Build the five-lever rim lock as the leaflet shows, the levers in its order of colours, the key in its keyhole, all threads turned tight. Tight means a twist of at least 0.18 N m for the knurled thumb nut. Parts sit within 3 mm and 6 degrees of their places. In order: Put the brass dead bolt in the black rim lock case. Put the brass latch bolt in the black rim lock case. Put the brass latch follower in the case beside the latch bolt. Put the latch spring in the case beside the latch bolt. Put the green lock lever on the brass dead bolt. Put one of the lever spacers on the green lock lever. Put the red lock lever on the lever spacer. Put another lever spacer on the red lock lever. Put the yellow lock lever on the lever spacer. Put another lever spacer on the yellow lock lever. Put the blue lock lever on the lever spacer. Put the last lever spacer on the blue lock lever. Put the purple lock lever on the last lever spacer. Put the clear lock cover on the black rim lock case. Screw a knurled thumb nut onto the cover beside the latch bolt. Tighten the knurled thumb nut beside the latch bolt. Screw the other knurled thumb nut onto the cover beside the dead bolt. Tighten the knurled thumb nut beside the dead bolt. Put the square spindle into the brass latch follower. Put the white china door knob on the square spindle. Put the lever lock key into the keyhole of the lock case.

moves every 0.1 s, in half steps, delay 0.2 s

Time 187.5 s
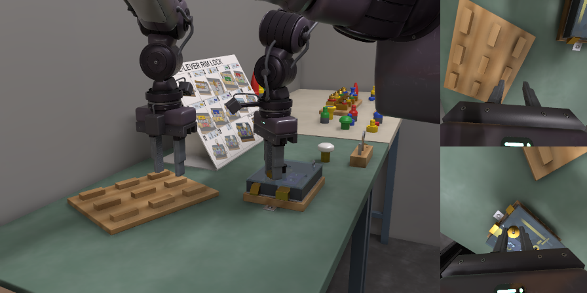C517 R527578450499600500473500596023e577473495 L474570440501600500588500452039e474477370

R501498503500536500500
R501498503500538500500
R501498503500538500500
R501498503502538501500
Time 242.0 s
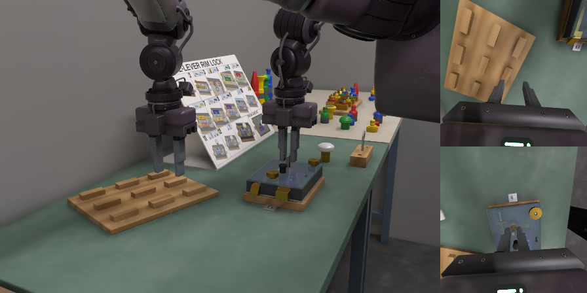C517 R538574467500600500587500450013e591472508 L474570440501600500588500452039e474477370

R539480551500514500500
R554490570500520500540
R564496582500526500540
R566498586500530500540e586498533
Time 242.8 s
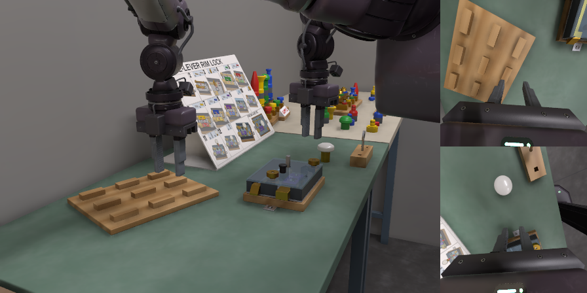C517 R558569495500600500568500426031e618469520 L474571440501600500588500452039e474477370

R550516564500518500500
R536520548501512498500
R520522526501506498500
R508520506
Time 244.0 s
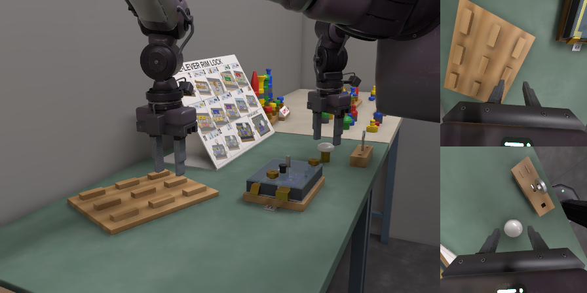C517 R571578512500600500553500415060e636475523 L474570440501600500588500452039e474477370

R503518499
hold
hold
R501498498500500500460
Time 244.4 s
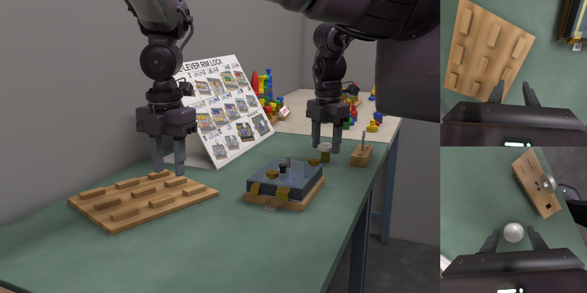C517 R570583513500600500553500415060e634477524 L474570440501600500588500452039e474477370

R501500498500500500460
R503500499500500500460
hold
hold
hold
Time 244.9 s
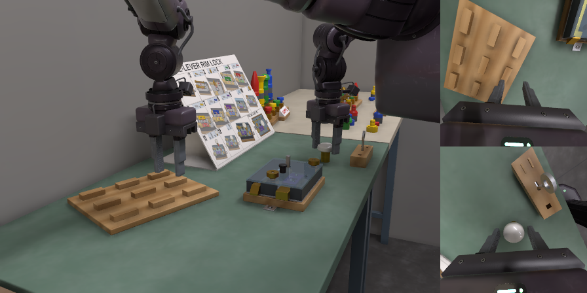C517 R570583513500600500553500415060e634477524 L474570440501600500588500452039e474477370

R501498498500500500460
R501498498500500500490
R501498498500500500490
R503498499500500500490
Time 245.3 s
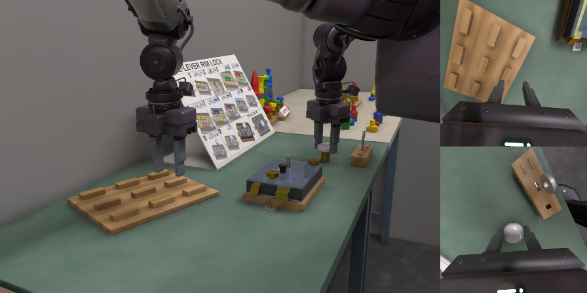C517 R570583513500600500553500415043e634477524 L474570440501600500588500452039e474477370

hold
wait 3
R501480498500498500500
R498458495500492500500
R490440484500476500500
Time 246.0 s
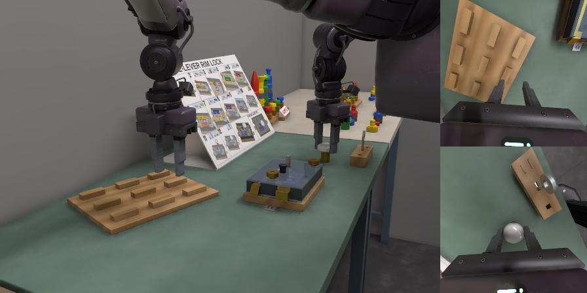C517 R570583512501600500553500415042e634477524 L474570440501600500588500452039e474477370

R482432470499462502500
R469436455500450500500e470458489
R461446444500444500500e449462485
R457458440500440500500e445470485
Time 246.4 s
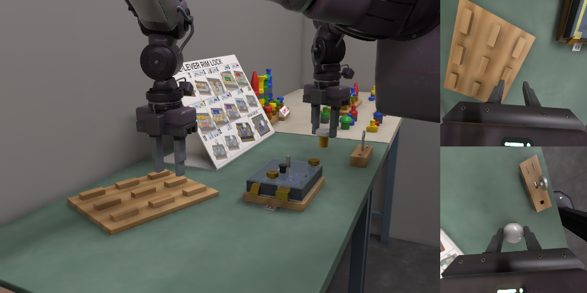C517 R567570508500600500570500429042e634472522 L474570440501600500588500452039e474477370

R458468438500438500500e444472482
R458476438500438500500e440476481
R458480438499438502500e439480478
R457482435499438502500e439482475
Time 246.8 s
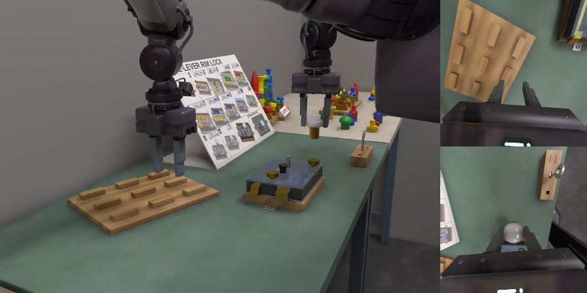C517 R557562495500600500595500468042e623464519 L474571440501600500588499452039e474477370

R457486435500438500500e435484469
R453492433500442500500e432488465
R451496432499448502500e433492464
R459500439499458502500
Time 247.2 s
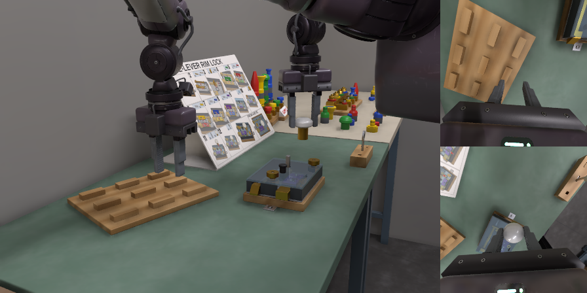C517 R547559481500600500599500516042e609459513 L474571440501600500588500452039e474477370

R467508450500468500500
R482516470500482500500
R495522488499494502500
R501514498
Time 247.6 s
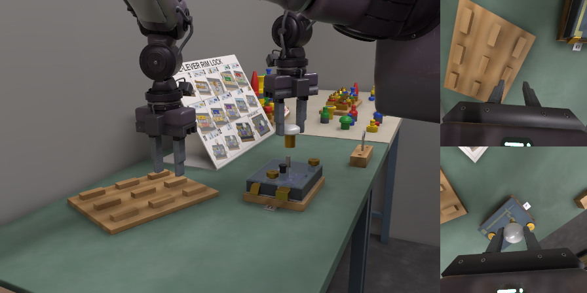C517 R538560468501600500590499544042e596458505 L474571440501600500588500452039e474477370

R504504500500500500500
R503498499
hold
hold
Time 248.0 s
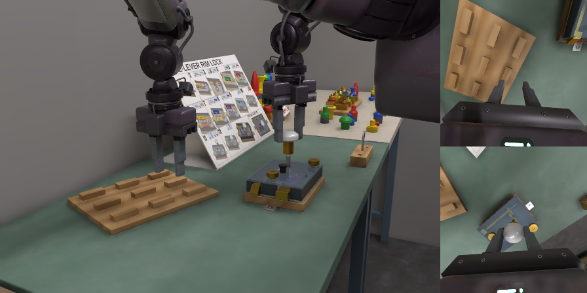C517 R537563468500600500589500545042e594460505 L474570440501600500588500452039e474477370

R504500500497500501500
R504504500497498501500
R504506500
R503506499
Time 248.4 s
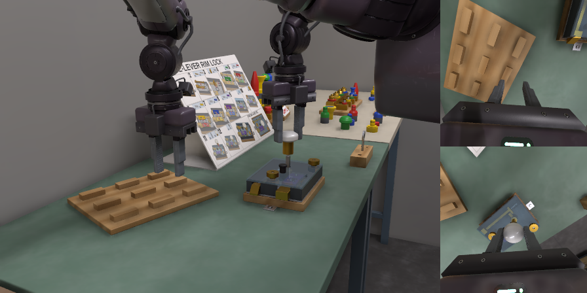C517 R537563467500600499589500545042e594461505 L474571440501600500588500452039e474477370

R503506499
R503506499
hold
R502498501
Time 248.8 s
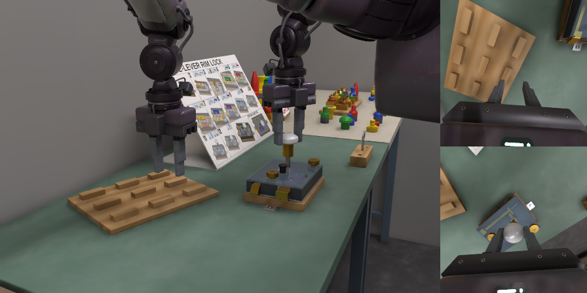C517 R537564467500600499589501546042e593461505 L474570440501600500588500452039e474477370

hold
hold
R505498498
hold
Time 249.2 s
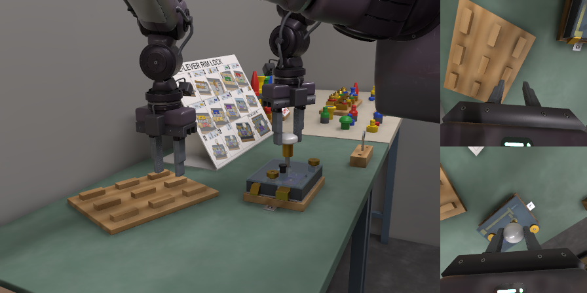C517 R537564468500600499589500546042e593462505 L474571440501600500588499452039e474477370

hold
hold
R503500499500492500500
R503500499500482500500
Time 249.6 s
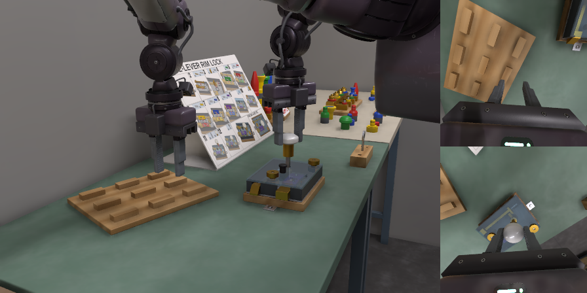C517 R537564467500600499589500546042e593462505 L474570440501600500588500452039e474477370

R503500499500478500500
R504500500500478500500
R504500500500478500500
R503502499500478500500
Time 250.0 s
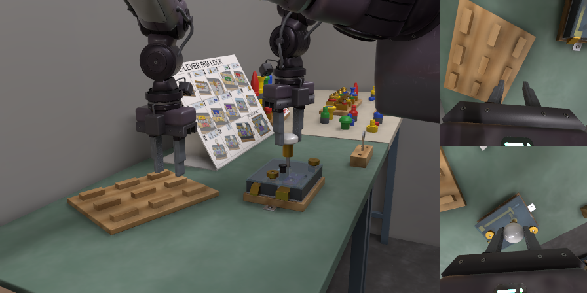C517 R537564467500600499582500557042e593461505 L474570440501600500588500452039e474477370

R503502499500482500500
R503500499500488500500
R503498499500506500500
hold
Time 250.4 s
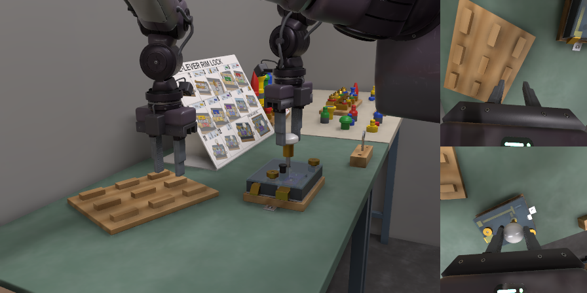C517 R537564467501600499573500569042e593460504 L474571440501600500588500452039e474477370

hold
hold
hold
R503500499500494500500
R503502499500486500500
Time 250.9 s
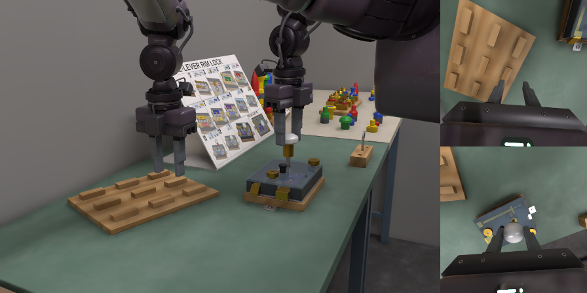C517 R537564467501600499575500566042e593460504 L474571440501600500588500452039e474477370

R503504499500480500500
R504504502499478502500
R504502502500476500500
R504502500500476500500
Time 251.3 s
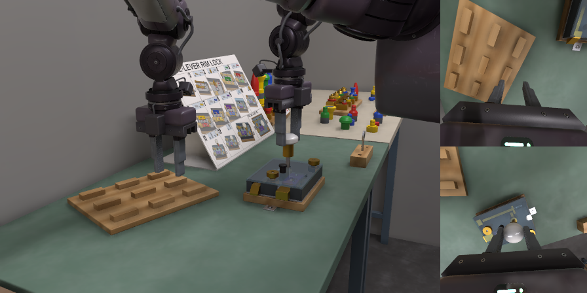C517 R537564467501600499569500572042e593460503 L474570440501600500588500452039e474477370

R503502499500478500500
R504502500500478500500
R504502500500480500500
R504502500500486500500
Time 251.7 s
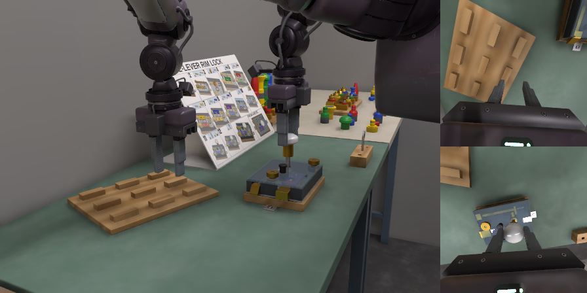C517 R537564467501600499555500583042e593458503 L474571440501600500588500452039e474477370

R504502500500492500500
R504502500500492500500
R504500500500492500500
R503500499500492500500
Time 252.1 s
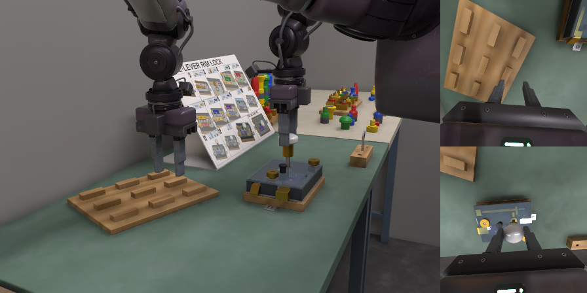C517 R537564467501600499546500589042e593458502 L474571440501600500588500452039e474477370

R503502499500490500500
R503502499500484500500
R504502500500482500500
R504500500500486500500
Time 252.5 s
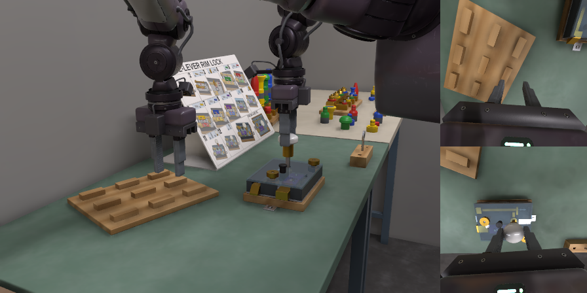C517 R537564467501600499539500592042e592457502 L474571440501600500588500452039e474477370

R503500499500490500500
R503502499500492500500
R504502500500494500500
R504502500500494500500
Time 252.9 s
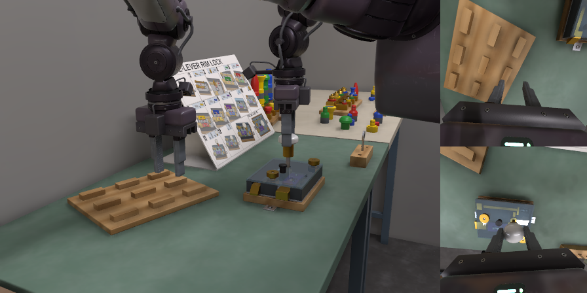C517 R537564467501600499529500596042e592456501 L474571440501600500588500452039e474477370

R504502500500492500500
R502502501500492500500
R502502501500492500500
R504502500500492500500
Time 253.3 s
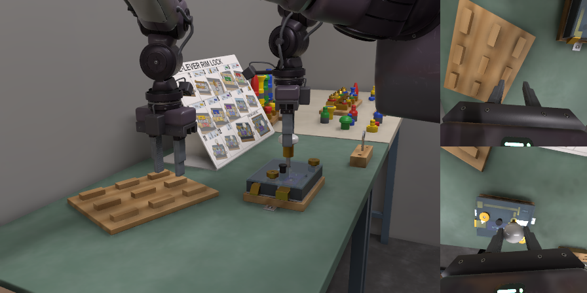C517 R537565467501600499524500597042e592456501 L474570440501600500588500452039e474477370

R504502500500494500500
R504502500499494502500
R504502500499488502500
R503502499500482500500
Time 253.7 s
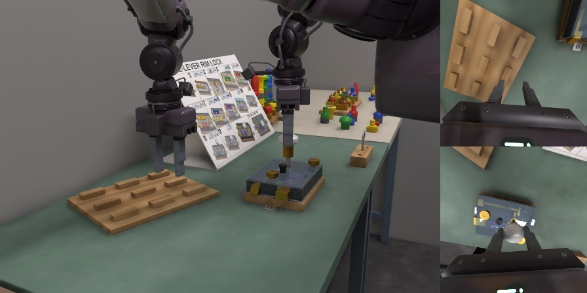C517 R537565467502600499518500598042e592456501 L474571440501600500588500452039e474477370

R503502499500480500500
R503500499500478500500
R504500500500478500500
R504500502500478500500
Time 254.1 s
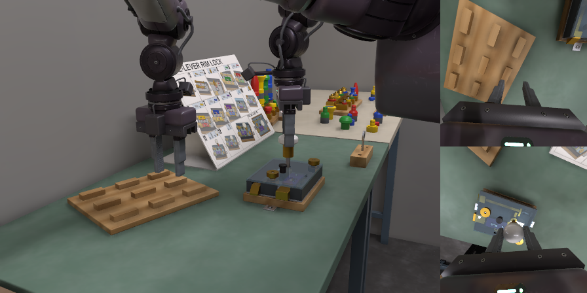C517 R537565467501600499506501600042e592455500 L474571440501600500588500452039e474477370

R503502499500480500500
R503502499500486500500
R503504499500492500500
R503504499500492500500
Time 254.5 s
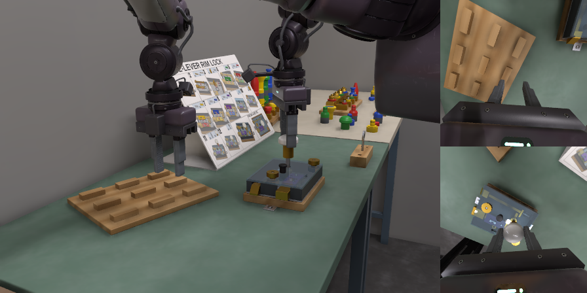C517 R537565467502600500490501599042e592454499 L474570440501600500588500452039e474477370

R504502500500492500500
R504502500500492500500
R504502500500490500500
R504500500500484500500
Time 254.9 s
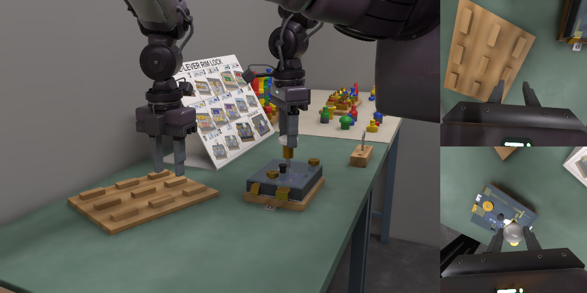C517 R537565467502600500483501599042e592454499 L474571440501600500588500452039e474477370

R503500499500478500500
R503500499500478500500
R503502499500478500500
R503498499500500500500
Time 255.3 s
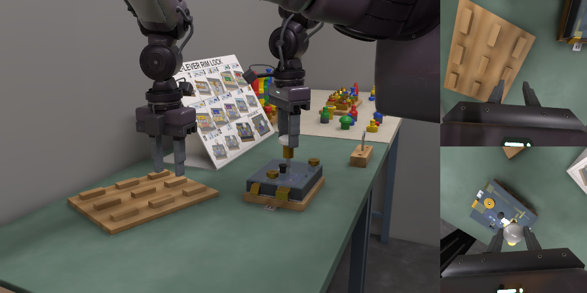C517 R537565468502600500471501596042e591453498 L474571440501600500588500452039e474477370

hold
hold
hold
hold
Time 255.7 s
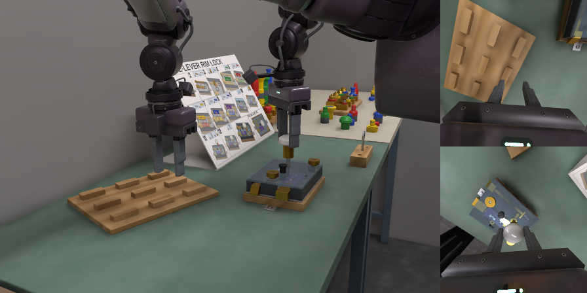C517 R537565468502600500469501595042e591453498 L474571440501600500588500452039e474477370

R503498499500506500500
R503498499500512500500
R503498499500512500500
R504498500500512500500
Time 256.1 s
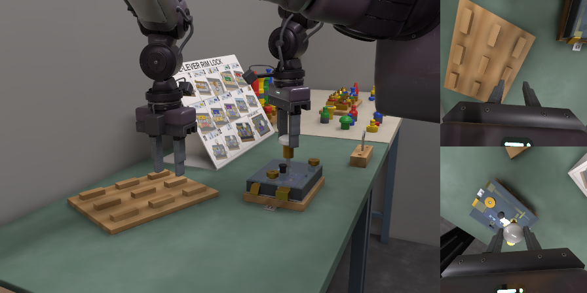C517 R537565468502600500472501596042e591453498 L474570440501600500588500452039e474477370

R504498500499512502500
R503498499499512502500
R503498499500512500500
R503498499502514501500
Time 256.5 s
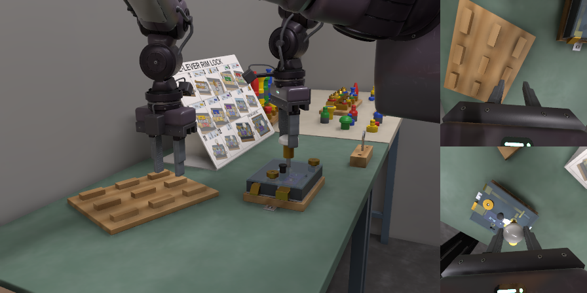C517 R537565468502600499481501598042e592454499 L474571440501600500588500452039e474477370

R503498499500514500500
R503498499500512500500
R504498500500512500500
R504498500500512500500
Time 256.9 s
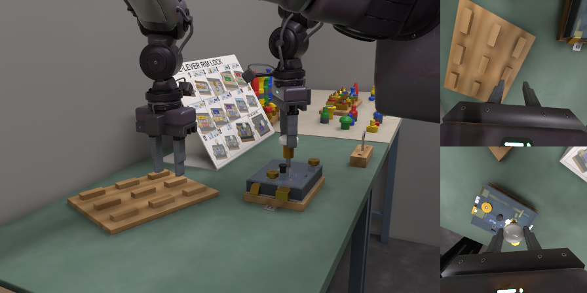C517 R537565468502600499491501600042e592455500 L474571440501600500588500452039e474477370

R503498499500512500500
R503498499500510500500
R503498499500506500500
hold
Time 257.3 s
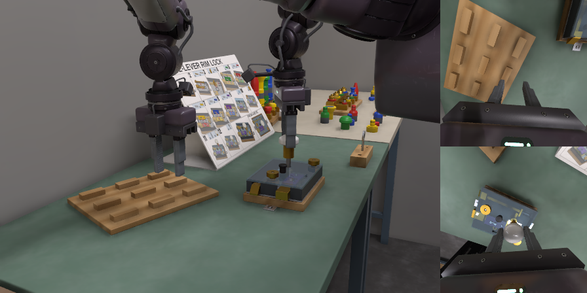C517 R537565468502600499500501600042e592456500 L474571440501600500588500452039e474477370

hold
R503500499500494500500
R503506499500482500500
R503512499500482500500
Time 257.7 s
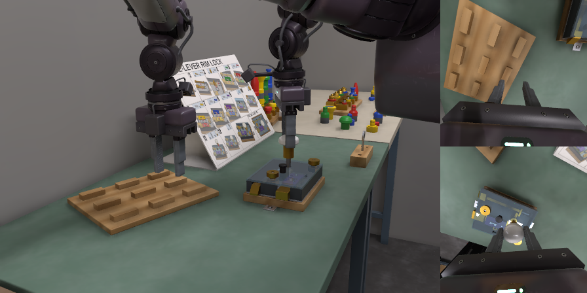C517 R537565468502600499501500600042e592456500 L474571440501600500588500452039e474477370

R504516500500490500500
R506520501
R504516502
R506518501
